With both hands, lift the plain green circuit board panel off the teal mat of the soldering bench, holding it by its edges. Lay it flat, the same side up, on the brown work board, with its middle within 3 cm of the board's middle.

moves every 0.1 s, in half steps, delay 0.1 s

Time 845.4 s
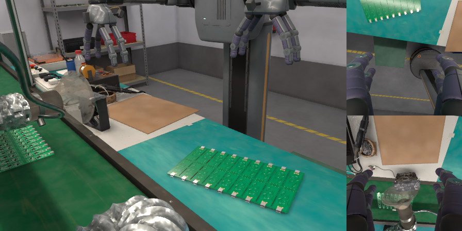C522 R437553513500600500570500428151t522413676i522587676m478587676r478413676e429500621 L562548469500600500431500572151t522588676i522412676m478412676r478588676e658513501

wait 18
R500500500t500501500i500499500m500499500r500501500 Lt500499500i500501500m500501500r500499500
R504498498t500509500i500491500m500491500r500509500 L502506498t500491500i500509500m500509500r500491500
R508498494498500498500t500512500i500488500m500488500r500512500 L506514498500498500500t500488500i500512500m500512500r500488500
R514496488496498496500t500511500i500489500m500489500r500511500 L512522494502496502500t500489500i500511500m500511500r500489500e508524512
R522494485496498496500t500508499i500490499m500490499r500510499 L516528491502496502500t500492500i500511500m500511500r500489500
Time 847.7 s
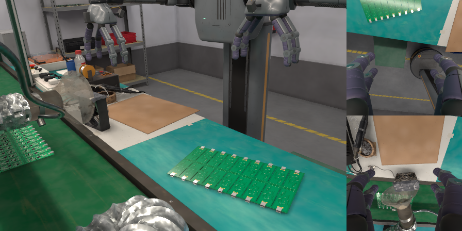C522 R439553512502600499570498429132t522424676i522575676m478575676r478425676e429500620 L563551468500600501430499571132t522576676i522424676m478424676r478576676e659516502

R531494479494498494500t500505500i500489500m500489500r500511500 L520536487502496502500t500495500i500511500m500511500r500489500
R537496473492498492500t500505500i500489500m500489500r500511500 L526544485502494502500t500495500i500511500m500511500r500489500
R541498469492498492500t500506500i500488500m500488500r500512500 L529546481502492504500t500494500i500511500m500511500r500489500
R545498465492498492500t500508500i500489500m500489500r500511500 L529546479502492504500t500493500i500511500m500511500r500489500
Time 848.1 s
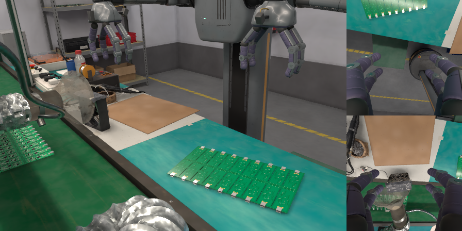C522 R447552506507600494571491430111t522432676i522562676m478562676r478438676e430502616 L568560465497600502426496568112t522568676i522437676m478437676r478563676e662522507

R545502463490498490500t500508500i500489500m500489500r500511500 L529544475502494502500t500492500i500511500m500511500r500489500
R543506463490498490500t500509500i500488500m500488500r500512500e507506482 L527544471502494502500t500492500i500511500m500511500r500489500
R543510463490496490500t500509500i500488497m500488497r500512497 L521542469502492502500t500491500i500512498m500512498r500488498
R541512461490496490500t500509500i500489492m500489492r500511492 L517540467502494502500t500491499i500512492m500512492r500488492
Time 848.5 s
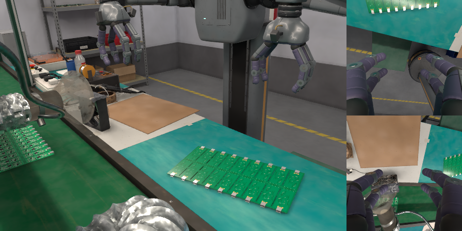C522 R456552498513598488571482432089t522441676i522550676m478550676r478450676e432504612 L574569459495600504423494564091t522560676i522449676m478449676r478551676e665526512

R541518461492498490500t500509500i500495496m500495496r500505496 L513540460500494502500t500491500i500512486m500512486r500488486
R539520459490498490500t500509499i500497495m500497495r500503495 L509540456500494502500t500491500i500512483m500512483r500488483e494512496
R539524457490498490500t500507495i500499499m500499499r500501499 L506540452502496502500t500488492i500504492m500504492r500496492e490506488
R535526457490498490500t500504500i500491496m500491496r500509496 L502538448502496504500t500488486i500503493m500503493r500497493e491488482
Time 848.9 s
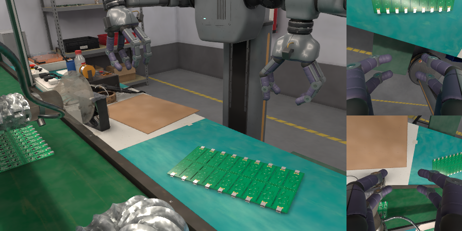C522 R466557488522596482570471435067t522454674i522541669m478541669r478459669e434508606 L576579449493600506421491560060t522545674i522466659m478466659r478534659e663527510

R537530457490498492500t500503497i500500499m500500499r500500499 L498536446500496502500t500488482r500498497
R533534455490498492500t500506499i500496499m500496499r500504499 L492536442500496502500t500491494i500503497m500503497r500497497
R534538453490496490500t500512497i500491498m500491498r500509498e517522475 L486536436500496502500t500495504i500510496m500510496r500491496
R532540451490498490500t500501500i500501500m500501500r500499500 L484536429500496502500t500503504i500501500m500501500r500500499
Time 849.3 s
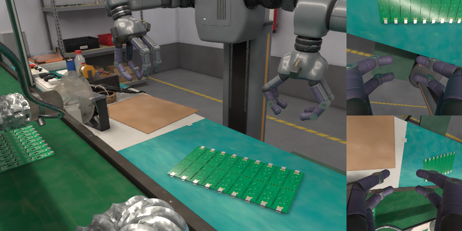C522 R475565477530593476569462439054t522462672i522535667m478535667r478465667e438513600 L575587435492599507419489558044t522532663i522470655m478470655r478530655e658519502

R532544451490498490500t500502499i500497499m500497499r500503499 L480536427t500500494i500498501m500498501r500502501
R532546451490498490500t500495496i500508501m500508501r500492501 L474536425498498502500
R528548453490498492500i500506501m500506501 L472534423498498502500t500498495r500502501
R526548453490498492500r500494501 L472530425498498502500t500499498i500499500m500499500
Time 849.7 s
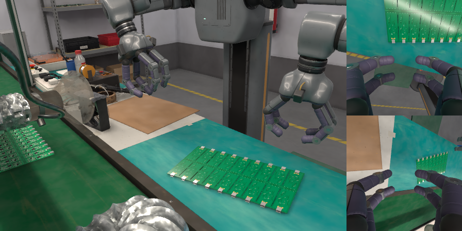C522 R482575466537588471567453443059t522460668i522538667m478538667r478462667e444520593 L569595419491599507418488556045t522532657i522468656m478468656r478532656e645504489

R523546457490498492500 L474528429498498502500t500500499e417446453
R521542461492498492500 L474526433e411456457
R519538465492500494500 L476522439498498502500e415470465
R517534469494500496500 L478522447e421484471
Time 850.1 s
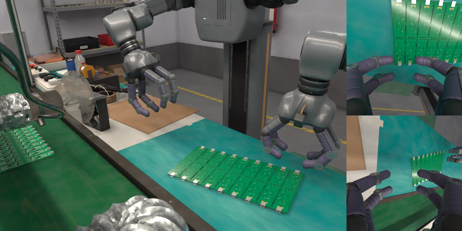C522 R486583457542585467565447446062t522459668i522540668m478540668r478460668e450526587 L565601405491599507418488555045t522532656i522468656m478468656r478532656e625494480

R513528472494500496500 L479518455e433496478
R513524478494500496500 L481514463e444502484
R509520482496500498500 L487512472e448500486
R508516486498500498500 L489508478e452494490
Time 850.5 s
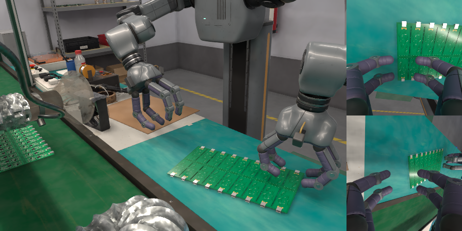C522 R490590451545582464564442449062t522459668i522540668m478540668r478460668e455529583 L560605395490599507417488555045t522532656i522468656m478468656r478532656e611494476

R504510492498500498500 L492504486e466492495
R502506496 L494504492e478492499
L498500496e488494500
hold
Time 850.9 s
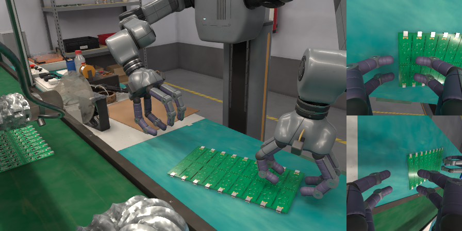C522 R490592449546581464563441449062t522459668i522540668m478540668r478460668e456530582 L559606392490599507417488555045t522532656i522468656m478468656r478532656e605493475

hold
hold
R500500500 L498512504e488498498
R502500498 L496524506e472496495
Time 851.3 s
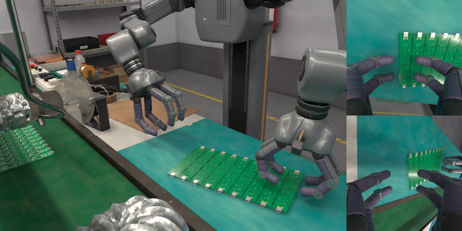C522 R490592449546581464563441449062t522459668i522540668m478540668r478460668e456530582 L559606392490599507417488555045t522532656i522468656m478468656r478532656e604492475

R502504498 L494526506e462490497
R504506496 L494518504e466488499
R506510496 L490508506e476488501
R506516496 L482502509500502500500e488492504
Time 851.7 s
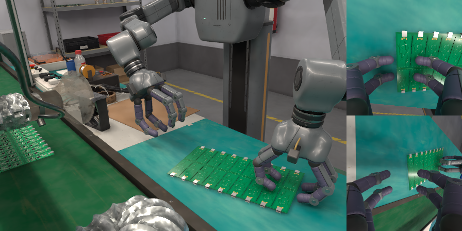C522 R491593449546581464563441449062t522459668i522540668m478540668r478460668e458531581 L558611393490599507417488555045t522532656i522468656m478468656r478532656e597490475

R508522494 L463502519500506500500e486492502
R508524492 L445502526500510500500
R506524496 L437502530500512500500
R504520498 L441500530500512500500
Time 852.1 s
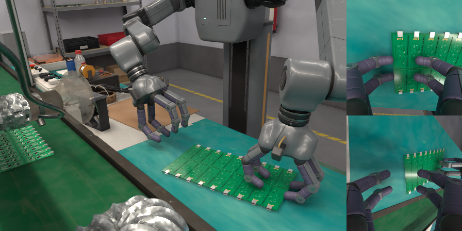C522 R493598447546581464563441449062t522459668i522540668m478540668r478460668e461533579 L547611398491599507421489560046t522532656i522467656m478467656r478532656e593488475

R502512498 L455500525502508502500
R502508498 L474502515502506502500
L488502506i500501500m500501500
Li500502500
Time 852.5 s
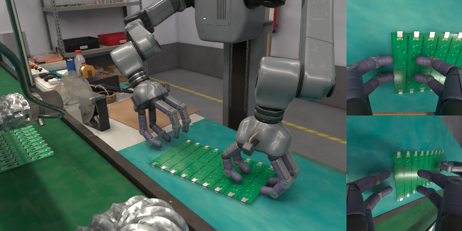C522 R493600447546581464563441449062t522459668i522540668m478540668r478460668e462533579 L541611402491599508424488564046t522532656i522467656m478467656r478532656e590487475

L498502502500500500500
hold
hold
R500510490500498500500
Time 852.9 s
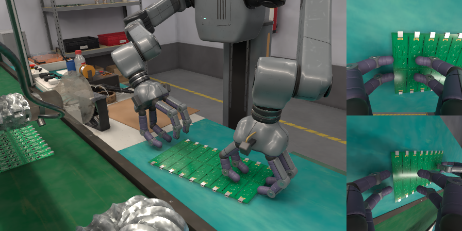C522 R493600447546581464563441449062t522459668i522540668m478540668r478460668e462533579 L540611402491599507424488564046t522532656i522468656m478468656r478532656e590487475

R503520480 L500504500
R509516482 L500504500500498500500
R510506486 Lm500500501
R510504490t500501500 L496502504i500500501
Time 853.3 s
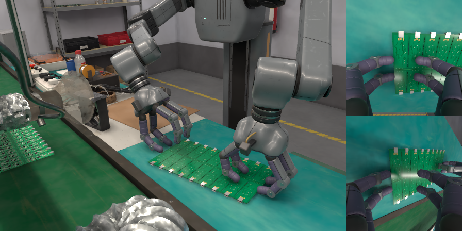C522 R495603444546581464564441450061t522460667i522540668m478540668r478460667e468533574 L540611402491599507423488563045t522532656i522469655m478468655r478532656e590487475

R510502490t500500501 L492502508
R510496492 L492498506
R510490494r500501501 L494490504
R508476496r500503501 L496478504
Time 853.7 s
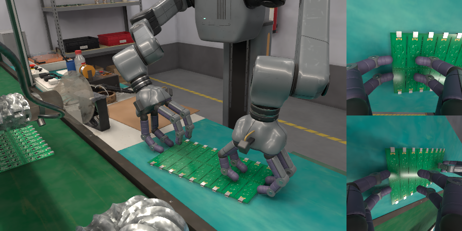C522 R495602443545582464564442449062t522459668i522540668m478540668r478456668e469533573 L539610403491599507423489563048t522532656i522465657m478466657r478532656e590486476

R506462498r500505500e484482505 L498462502i500504499m500504499
R504448500t500502499r500507500 L496448502i500505499
R504446502r500508499 L496444504i500506498m500505498
R506452500t500503499 L496454502m500505498e518482505
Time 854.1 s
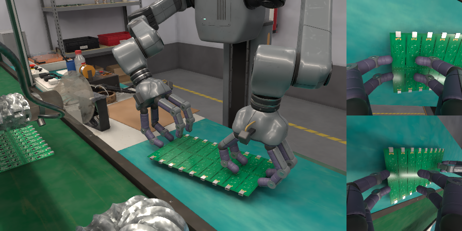C522 R495594442545581464564442449063t522458669i522540668m478540668r478455669e465529574 L539602403491599507423488563048t522532656i522465657m478465657r478532656e592480477

R506466498r500509499 L496466502m500505498
R506480498r500510499 L496480500i500506498m500506498
Rr500511499 Li500507497
Lm500506498
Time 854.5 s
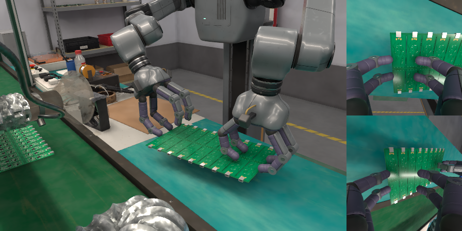C522 R495588442545582464564442449062t522459668i522540668m478540668r478456668e464527575 L540596403491599507423488563047t522533656i522466657m478466657r478532656e594479478

Rt500502499r500511498
Rr500512498 Li500507497m500506498
R510498498
R508498502r500512499 L496498508m500506497
R508496512 L493496516
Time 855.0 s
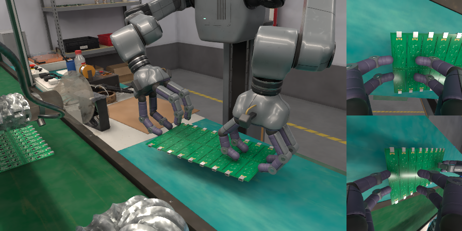C522 R495588443545582464564442449061t522460668i522540668m478540668r478457668e464527575 L540596403491599507423488563046t522533656i522467656m478467656r478532656e595478478

R503496528r500513498 L489494530
R499494546498500500500t500501500 L482492549500502502500
R494490566500500500500r500513498 L476488569i500507498e526468513
R489484586500500500500e426500574 L469482587500502500500e529464517
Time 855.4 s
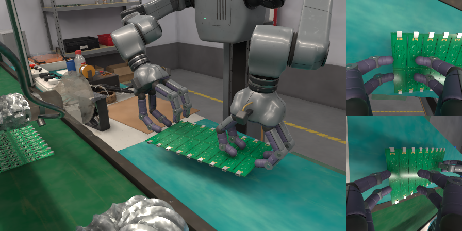C522 R493588450544582464564443448061t522460667i522540668m478540668r478458668e453529585 L538596410491599507424488564046t522533656i522467656m478468656r478532656e598473480

R485482596500500500500t500500501r500513498e427496584 L465480597502504500500e531466519
R483482598502500500500e437498584 L463480599502504500500m500506498e529470517
R481486593502500500500r500514498e447498582 L463484597e519472517
R481492591502500500500e453498583 L461490595502504500500e516482513
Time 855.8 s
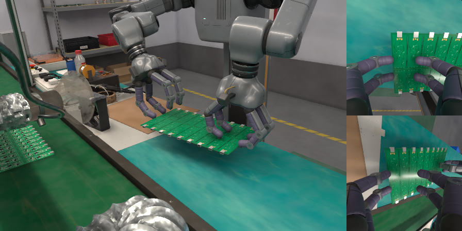C522 R488585471541584464564445446061t522460668i522540668m478540668r478458668e438527604 L532592430491599507425488565046t522533656i522468656m478468656r478532656e605466484

R479496591502500500500t500501500e459498583 L459494595e510488508
R477498589502500500500t500501499r500515497e465498583 L457496593502504500500e508494504
R475498587e471496583 L455496591m500506499e498492504
R473500585502498500500 L455498591e492494502
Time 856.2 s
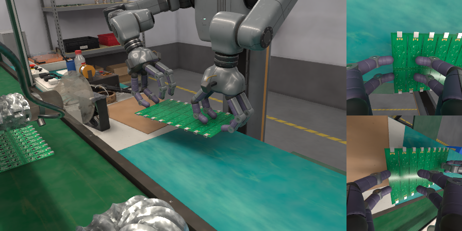C522 R481584492539585465564447444061t522460668i522540668m478540668r478458668e430526623 L524592449491599508427488567046t522533656i522467656m478468656r478532656e606464485

R473500585502500500500r500516497 L453496589502504500500e492500498
R471500583502500500500 L451496587m500506498e492508494
R469500581502500500500 L449498584500502502500e482504495
R469500579502500500500 L449498582500502502500e476506493
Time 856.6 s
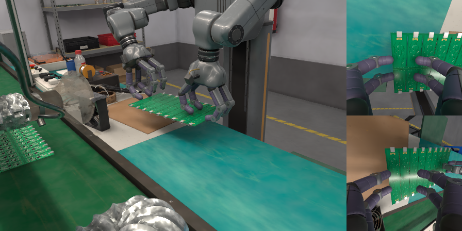C522 R472584513536587466564450441061t522460667i522540668m478540668r478458668e427524642 L514592470492599508428489568046t522533656i522467656m478467656r478532656e604464485

R468500577502500500500t500500501 L447496580502504500500e474514489
R464500575502500500500t500499501r500516496 L445498580e466512491
R462506573502498502500 L443502578500502502500e458514491
R462512573502500502500r500517496 L442510576500504502500i500508498m500506497e450516490
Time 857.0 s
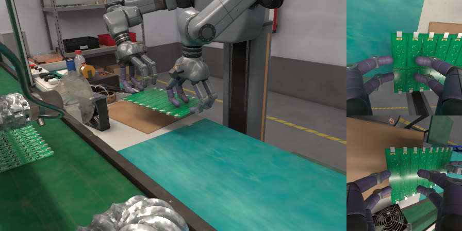C522 R464585528534588467563452439061t522460668i522540668m478540668r478458668e427521660 L505592484492599508429489569046t522533656i522467656m478467656r478532656e596467483

R464520567502500500500t500499500 L444518570e440512496
R468528557 L450526562502502502500e444520494
R475534545500498500500 L456530551502502502500e452528490
R481538533500500500500 L465534539e452524494
